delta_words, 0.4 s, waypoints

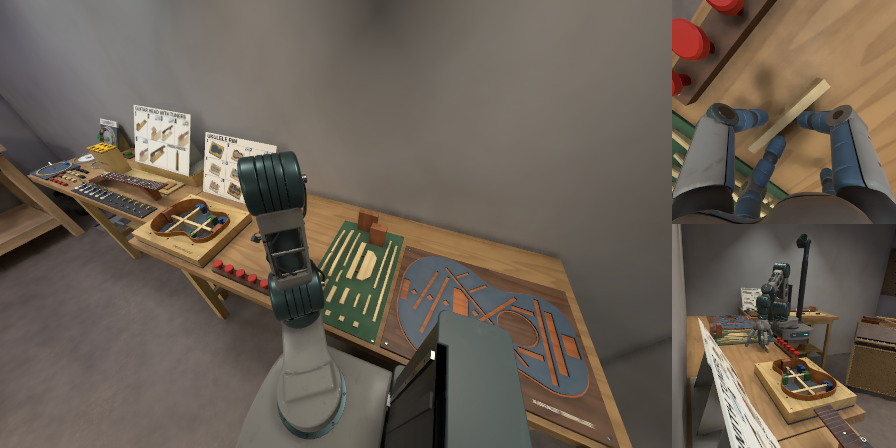R -168 657 525, 0 100 0, 37 0 93, 115, tips 0 -41 157, 37 0 157, 0 93 158, -10 0 157. Base. Head -69 43. Camera 693, 0 68 73, 100 0 0

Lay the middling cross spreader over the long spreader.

R down 2 near 1 tipaway 0 close 4t500507500i500500500m500499500r500500500 B500500501 E500500
